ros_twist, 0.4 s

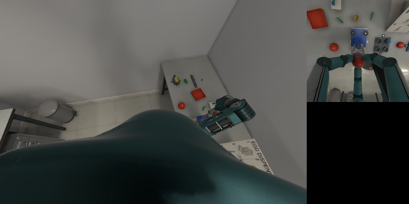R 366 -333 338, 5 -5 -100, -99 16 -5, 26, tips 0 -22 151, 19 11 151, -17 10 151. Base. Camera 90 9 962, 42 6 -91, 15 -99 0

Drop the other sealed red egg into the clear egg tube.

twist: {linear: {x: 0.002, y: 0.000, z: -0.061}, angular: {x: 0.00, y: 0.00, z: 0.00}}
gripper: {position: 0.011}
thumb: {thumb_x: 0.000, thumb_y: 0.000, thumb_z: 0.000}
index: {index_x: 0.000, index_y: 0.000, index_z: 0.000}
middle: {middle_x: 0.000, middle_y: 0.000, middle_z: 0.000}
cmd_vel: {linear: {x: 0.000, y: 0.000}, angular: {z: 0.000}}
